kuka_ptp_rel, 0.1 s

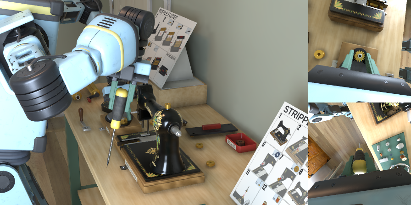R joints 121 95 -90 134 -69 115 -32, 216 -419 287, -22 -1 -97, 94 -26 -22, 29. L joints 102 34 -125 118 -106 28 -2, 346 50 50, 0 -52 -86, -100 0 0, 34. Torso joints 502. Base. Camera -46 -1455 696, 30 89 -35, 95 -32 0

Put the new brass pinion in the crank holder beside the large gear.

R: GRIP(0.0)
L: GRIP(38.0)
